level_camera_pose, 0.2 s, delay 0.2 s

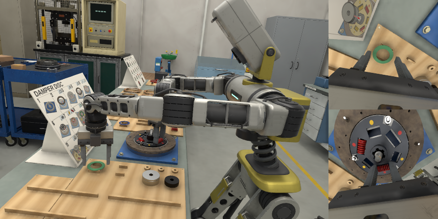R 11 409 884, 0 100 0, 55 0 83, 33. L -200 424 701, 0 100 0, 98 0 22, 68. Base. Camera 457, 2 30 95, 100 -8 0
R503602471500600500555500583033 L450606425500600500598500522068 B500500500

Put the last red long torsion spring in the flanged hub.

R503602471500600500555500583048
